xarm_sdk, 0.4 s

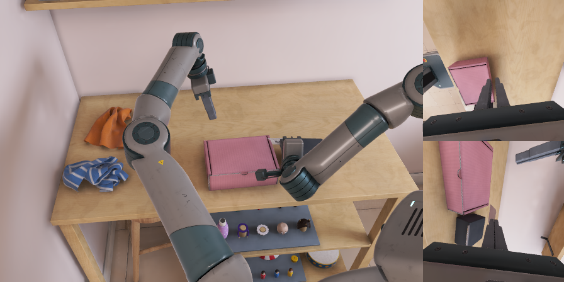R 612 44 972, 89 -14 -43, 43 -4 90, 0. L 767 245 977, 0 -24 -97, 100 0 0, 12. Base. Camera -142 328 1768, 70 -6 -71, -10 -99 -1
right.set_servo_cartesian([612.2, 44.3, 972.3, 115.4, 1.3, 82.0])
right.set_gripper_position(2)
left.set_servo_cartesian([767.4, 244.7, 977.3, -179.9, 14.1, 90.3])
left.set_gripper_position(80)
base.move(0.0, 0.0, 0.0)

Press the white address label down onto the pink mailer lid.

right.set_servo_cartesian([638.8, 153.2, 965.3, 115.1, 1.3, 87.2])
right.set_gripper_position(0)
left.set_servo_cartesian([767.2, 244.5, 977.5, -179.9, 14.1, 90.3])
base.move(0.1, -0.1, 0.0)
